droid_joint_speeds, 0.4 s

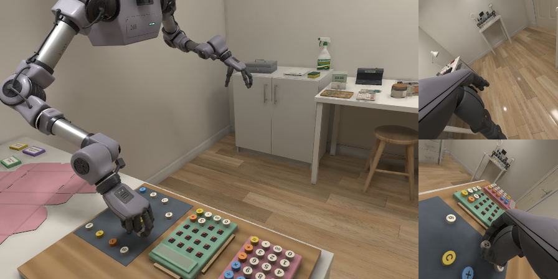R joints -25 46 93 38 -30 12, 351 -536 56, 0 0 -100, 100 -7 0, 14, tips 15 32 124, 22 60 125, 5 60 125, -11 40 62, -27 38 56. L joints -40 50 136 13 -55 42, 325 365 202, 0 0 -100, -100 0 0, 96, tips 15 12 123, 26 -105 124, 5 -106 125, -16 -106 122, -40 -102 103. Torso joints 692. Base. Camera 800 -1012 588, -39 82 -42, 91 40 -8

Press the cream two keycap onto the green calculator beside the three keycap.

[0.36, -0.36, 0.07, -0.83, -0.59, 0.83, 1.00, 0.000, 0.000, 0.000, 0.000, 0.000, 0.000, 0.000, 0.000, 0.002, 0.000, 0.003, -0.007, 0.000, 0.000, -0.004, 0.00, 0.00, 0.00, 0.00, 0.00, 0.00, 0.00, 0.000, 0.000, 0.000, 0.000, 0.000, 0.000, 0.000, 0.000, 0.000, 0.000, 0.000, 0.000, 0.000, 0.000, 0.000, 0.000, 0.000, 0.000, 0.000]
